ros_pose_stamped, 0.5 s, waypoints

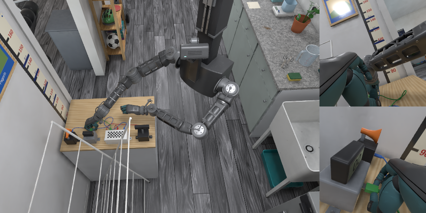R 774 -400 25, 25 14 -96, 65 -75 6, 1, tips 15 36 105, 18 60 108, 7 44 63, -10 43 55. L 531 -275 158, 34 -64 -69, -59 42 -69, 11, tips 17 -28 106, 17 -66 108, 6 -43 74, -10 -40 66. Base. Camera 975 536 1524, -39 -39 -83, -68 73 -2
right_pose: {position: {x: 0.7736, y: -0.4005, z: 0.0253}, orientation: {x: -0.926, y: -0.350, z: -0.142, w: 0.022}}
right_gripper: {position: 0.0014}
right_thumb: {thumb_x: 0.0155, thumb_y: 0.0359, thumb_z: 0.1048}
right_index: {index_x: 0.0181, index_y: 0.0601, index_z: 0.1078}
right_middle: {middle_x: 0.0067, middle_y: 0.0445, middle_z: 0.0631}
right_ring: {ring_x: -0.0099, ring_y: 0.0432, ring_z: 0.0553}
left_pose: {position: {x: 0.5313, y: -0.2749, z: 0.1581}, orientation: {x: -0.364, y: 0.843, z: -0.395, w: 0.032}}
left_gripper: {position: 0.0113}
left_thumb: {thumb_x: 0.0170, thumb_y: -0.0283, thumb_z: 0.1063}
left_index: {index_x: 0.0174, index_y: -0.0659, index_z: 0.1076}
left_middle: {middle_x: 0.0064, middle_y: -0.0432, middle_z: 0.0742}
left_ring: {ring_x: -0.0100, ring_y: -0.0401, ring_z: 0.0657}
base: {forward: 0.0000, left: 0.0000, turn_left: 0.000}

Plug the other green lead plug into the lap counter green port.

right_pose: {position: {x: 0.7854, y: -0.3823, z: 0.0284}, orientation: {x: -0.925, y: -0.350, z: -0.148, w: 0.015}}
right_gripper: {position: 0.0000}
right_thumb: {thumb_x: 0.0215, thumb_y: 0.0601, thumb_z: 0.0885}
right_index: {index_x: 0.0251, index_y: 0.0320, index_z: 0.0848}
right_middle: {middle_x: 0.0067, middle_y: 0.0445, middle_z: 0.0630}
right_ring: {ring_x: -0.0099, ring_y: 0.0428, ring_z: 0.0557}
left_pose: {position: {x: 0.5329, y: -0.2729, z: 0.1585}, orientation: {x: -0.363, y: 0.843, z: -0.395, w: 0.032}}
left_gripper: {position: 0.0114}
left_thumb: {thumb_x: 0.0170, thumb_y: -0.0282, thumb_z: 0.1063}
left_index: {index_x: 0.0174, index_y: -0.0659, index_z: 0.1075}
left_middle: {middle_x: 0.0064, middle_y: -0.0433, middle_z: 0.0744}
left_ring: {ring_x: -0.0101, ring_y: -0.0401, ring_z: 0.0658}
